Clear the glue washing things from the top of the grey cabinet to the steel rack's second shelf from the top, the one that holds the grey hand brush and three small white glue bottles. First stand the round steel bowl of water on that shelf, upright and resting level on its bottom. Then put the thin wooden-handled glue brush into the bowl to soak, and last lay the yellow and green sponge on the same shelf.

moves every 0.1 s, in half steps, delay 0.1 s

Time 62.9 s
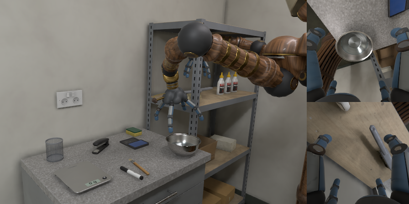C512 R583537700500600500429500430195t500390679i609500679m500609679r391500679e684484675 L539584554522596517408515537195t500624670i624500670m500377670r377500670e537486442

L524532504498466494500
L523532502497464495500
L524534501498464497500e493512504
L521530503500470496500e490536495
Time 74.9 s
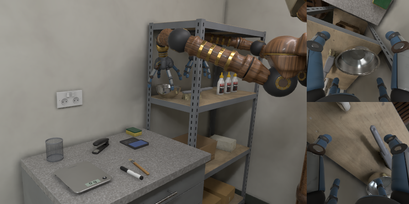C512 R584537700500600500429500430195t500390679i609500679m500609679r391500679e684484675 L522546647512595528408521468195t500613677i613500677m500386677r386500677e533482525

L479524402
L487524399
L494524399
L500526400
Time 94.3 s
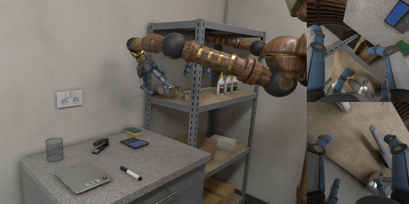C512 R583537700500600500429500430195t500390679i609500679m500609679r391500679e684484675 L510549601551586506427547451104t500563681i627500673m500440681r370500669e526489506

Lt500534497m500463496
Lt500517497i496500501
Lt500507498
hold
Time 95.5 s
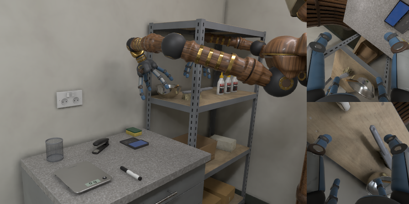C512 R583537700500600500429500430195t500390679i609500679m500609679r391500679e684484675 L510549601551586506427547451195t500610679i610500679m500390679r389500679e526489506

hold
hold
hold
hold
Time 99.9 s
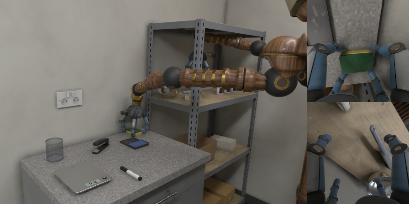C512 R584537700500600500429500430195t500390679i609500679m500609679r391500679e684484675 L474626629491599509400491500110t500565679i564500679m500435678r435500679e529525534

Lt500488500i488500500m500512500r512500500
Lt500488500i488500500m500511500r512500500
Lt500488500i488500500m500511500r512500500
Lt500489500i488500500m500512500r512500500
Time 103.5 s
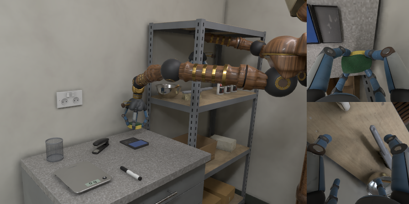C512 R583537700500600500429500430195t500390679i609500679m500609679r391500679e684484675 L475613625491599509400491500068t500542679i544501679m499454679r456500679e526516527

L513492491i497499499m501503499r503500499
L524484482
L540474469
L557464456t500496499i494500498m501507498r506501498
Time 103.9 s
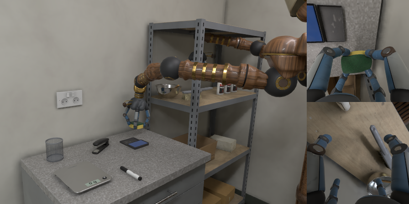C512 R583537700500600500429500430195t500390679i609500679m500609679r391500679e684484675 L479611623491599509400491500071t500543679i545500680m499452680r454499679e526514524

L571456447t500494499i492500498m501509498r508501498
L577452443i491500498
L581452441i492499498
L582452442t500496498i494499498m500506498r505500498
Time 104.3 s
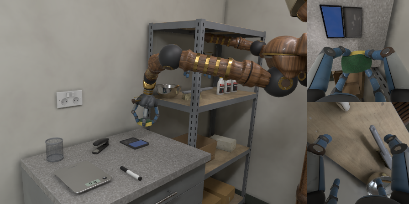C512 R584537700500600500429500430195t500390679i609500679m500609679r391500679e684484675 L494602611490599510401490500068t500542679i544501679m500454679r456500679e523501509

L582452442t500497499i495499499r505500499
L579452442i496499499m501504499r504500499
L581452441t500498499m501504499r504500499e507470445
L581452441i496499499r504500499e501494440
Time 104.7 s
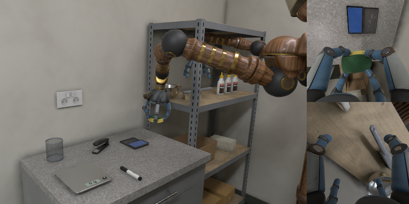C512 R583537700500600500429500430195t500390679i609500679m500609679r391500679e684484675 L511592598490599510401490500069t500542679i544501680m499453679r455500679e525487495

L581452441e499510439
L580452443t500497499i496499499m501504499r503501499e501510442
L582454442m501505499r504501499e500516445
L582452442t500496499i495499499r505501499e506502451
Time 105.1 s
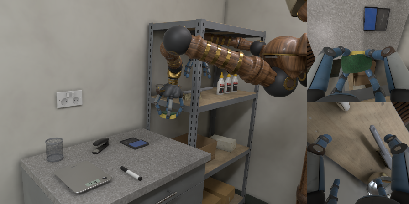C512 R583537699500600500429500430195t500390679i609500679m500609679r391500679e684484675 L528582585490599510400490500071t500543679i545501680m499452680r454500680e526485479

L580452443i494499498m501506498e504512455
L581452445e503514457
L583454448e510494467
L589454457i495500499e502506482
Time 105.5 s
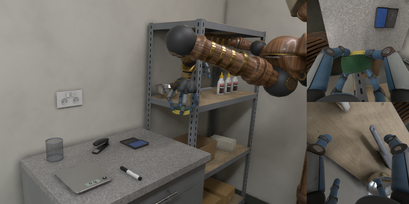C512 R583537700500600500429500430195t500390679i609500679m500609679r391500679e684484675 L545572573490599510400490500071t500543679i545500680m500453679r454500680e528485467

L597456473e494514509
L600460493m500505499e493496538
L600466519e489488571
L599474539e480510601
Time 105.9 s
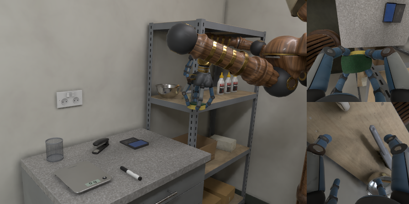C512 R583537699500600500429500430195t500390679i609500679m500609679r391500679e684484675 L566563568490599510400490500071t500543679i545501680m499453679r454500680e529484466

L592482557r505500499e484506622
L588488569t500497499m501505499e495492632
L582490575i495499499r504500499e503498637
L579492578e501528638
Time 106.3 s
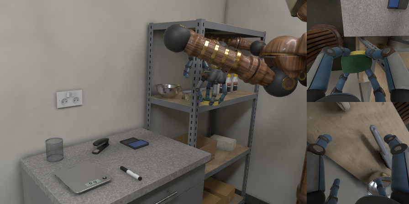C512 R583537700500600500429500430195t500390679i609500679m500609679r391500679e684484675 L585560581491599509400491500071t500543679i545501680m499452680r454500680e527482490

L576492577m501505499e512526633
L572494578503502501500e526504621
L559494581505502504500e532492605
L542496583509500506500
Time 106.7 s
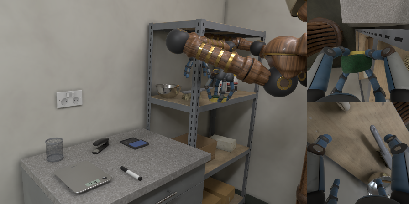C512 R583537700500600500429500430195t500390679i609500679m500609679r391500679e684484675 L601559599490599509401490501072t500543679i546501680m500452680r454499680e530484519

L517498585512500511500
L491500585517500515500i495499499e520508554
L466500587522498519500e507536543
L451504582523498521500e503532531
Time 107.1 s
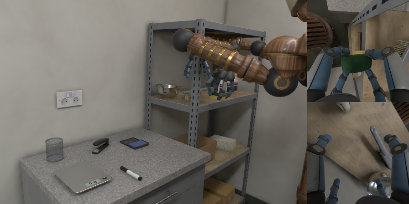C512 R584537700500600500429500430195t500390679i609500679m500609679r391500679e684484675 L603559618481597518402481499072t500543679i546501680m500452680r454499680e538482536

L448508574523500521500m500505499e503518519
L454514561519500519500e504510514
L464522544513500513500
L474526529509500506500
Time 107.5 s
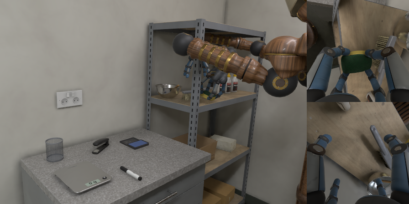C512 R584537700500600500429500430195t500390679i609500679m500609679r391500679e684484675 L592561635468590530405468495072t500543679i546500680m499451680r454499680e540486542

L482524516505500504500
L487518509
L494508502
hold
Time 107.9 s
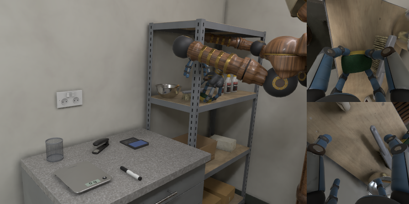C512 R584537700500600500429500430195t500390679i609500679m500609679r391500679e684484675 L589566639466589532406466494072t500543679i546500680m499451680r454499680e540489544

hold
hold
L499500498
L498500497
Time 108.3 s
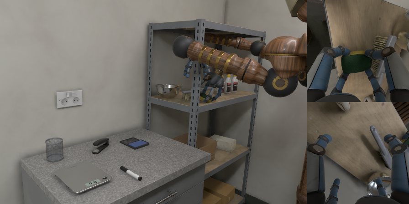C512 R584537700500600500429500430195t500390679i609500679m500609679r391500679e684484675 L589566639466588532406466494072t500543679i546500680m499451680r454499680e540489544

L497500495
Li495500498
hold
hold
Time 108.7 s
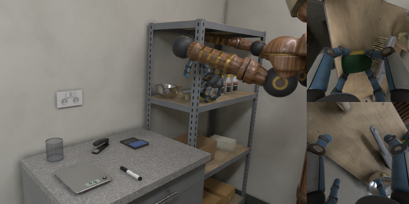C512 R584537700500600500429500430195t500390679i609500679m500609679r391500679e684484675 L588566639466588532406466494072t500543679i546500680m499451680r454499680e539489544

hold
Lm501506498r505501498
Lt500496499i495499498
hold
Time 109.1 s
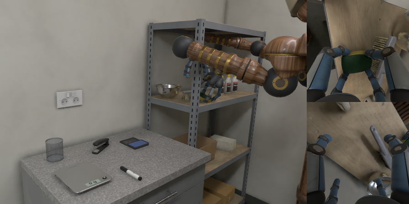C512 R584537700500600500429500430195t500390679i609500679m500609679r391500679e684484675 L588566639466588532406466494071t500543679i546501680m499452680r454500680e539489544

Li493499498m501507498r507500498
Lt500494498i492500498m501508498r508500498
Lt500495498i493500498m501507498r507500498
Lt500504499i501500499m501500499r499500499
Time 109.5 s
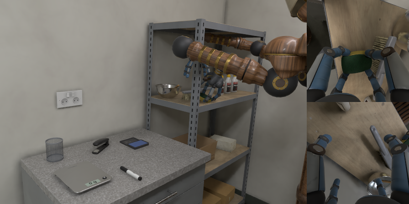C512 R584537700500600500429500430195t500390679i609500679m500609679r391500679e684484675 L588566639466588532406466494070t500542679i545501679m499453679r455500679e539489544

Lt500516500i513499500m501488500r487500500
Lt500521500i519499500m501483500r481500500
Lt500517499i517499499m501485499r483501499
Li513499499m501487499r490501499
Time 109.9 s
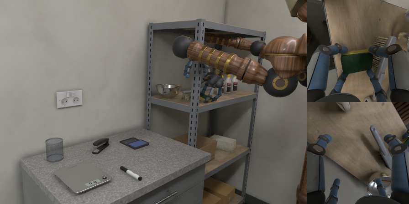C512 R584537700500600500429500430195t500390679i609500679m500609679r391500679e684484675 L588566639466588532406466494098t500560679i558500679m499443679r441500679e539489544

Lt500502500m501488500r497500500
Li507499500
L501498497i506499501m501491501r501500500
L503488493
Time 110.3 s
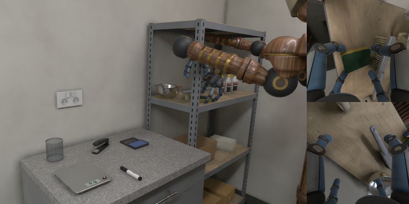C512 R584537700500600500429500430195t500390679i609500679m500609679r391500679e684484675 L588566639466588532406466494109t500565679i565500678m499436678r435500679e539489544

L506474491
L512456485i498500500m501500500
L520444475i496500500m500505500
L535442463m500506500e499498498
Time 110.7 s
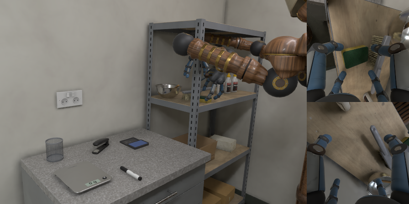C512 R584537700500600500429500430195t500390679i609500679m500609679r391500679e684484675 L590559637466588532406466494116t500565679i568500679m501430679r435500679e540486543

L548446450499500498500i497500500e496514505
L560454438498500497500e503500505
L565462432494500494500
L563472435490500492500
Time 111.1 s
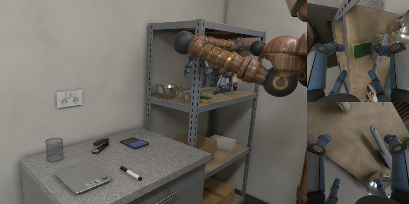C512 R584537700500600500429500430195t500390679i609500679m500609679r391500679e684484675 L601548626468589532405468494111t500565679i565500679m500435679r435500679e540484542

L553480446489500490500
L537488462490500492500
L523494476494500494500
hold
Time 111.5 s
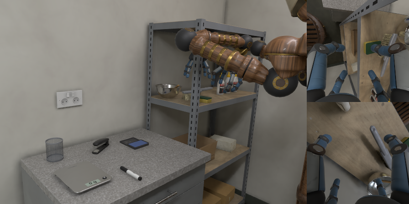C512 R584537700500600500429500430195t500390679i609500679m500609679r391500679e684484675 L611544615473592527404473496111t500565679i565500679m500435679r435500679e542481543

hold
L502498496
hold
hold
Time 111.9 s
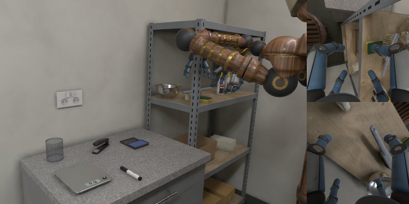C512 R584537700500600500429500430195t500390679i609500679m500609679r391500679e684484675 L612544615473593526404473496111t500565679i565500679m500435679r435500679e542481543

hold
hold
hold
hold
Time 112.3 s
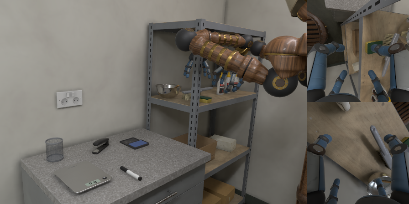C512 R584537700500600500429500430195t500390679i609500679m500609679r391500679e684484675 L612544615473593526404473496111t500565679i565500679m500435679r435500679e542481543

hold
hold
hold
hold
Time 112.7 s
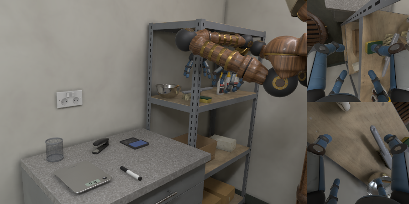C512 R584537700500600500429500430195t500390679i609500679m500609679r391500679e684484675 L612544615473593526404473496111t500565679i565500679m500435679r435500679e542481543

hold
hold
hold
hold
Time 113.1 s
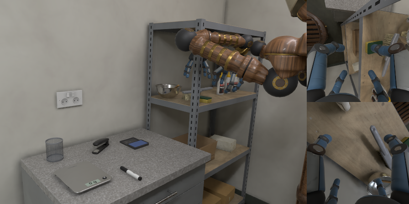C512 R584537700500600500429500430195t500390679i609500679m500609679r391500679e684484675 L612544615473593526404473496111t500565679i565500679m500435679r435500679e542481543

hold
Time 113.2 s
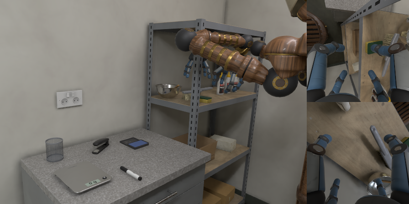C512 R584537700500600500429500430195t500390679i609500679m500609679r391500679e684484675 L612544615473593526404473496111t500565679i565500679m500435679r435500679e542481543

hold
hold
hold
hold
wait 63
done
